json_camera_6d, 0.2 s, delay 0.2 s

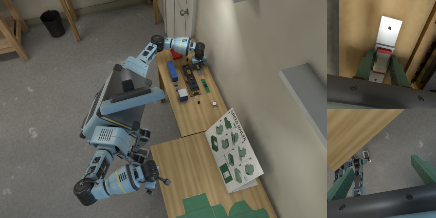R -52 383 1378, 4 51 86, -20 85 -50, 110. L 270 -325 2087, 5 51 86, -96 25 -10, 32. Base. Camera 1645, -4 -51 -86
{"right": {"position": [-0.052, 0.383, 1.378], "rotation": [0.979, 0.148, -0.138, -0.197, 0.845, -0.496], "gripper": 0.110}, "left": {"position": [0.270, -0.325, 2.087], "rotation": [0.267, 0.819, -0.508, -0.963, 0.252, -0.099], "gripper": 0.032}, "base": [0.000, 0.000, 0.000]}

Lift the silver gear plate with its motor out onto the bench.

{"right": {"position": [-0.052, 0.383, 1.378], "rotation": [0.979, 0.148, -0.138, -0.197, 0.845, -0.496], "gripper": 0.110}, "left": {"position": [0.270, -0.325, 2.086], "rotation": [0.267, 0.819, -0.508, -0.963, 0.253, -0.097], "gripper": 0.043}, "base": [0.000, 0.000, 0.000]}
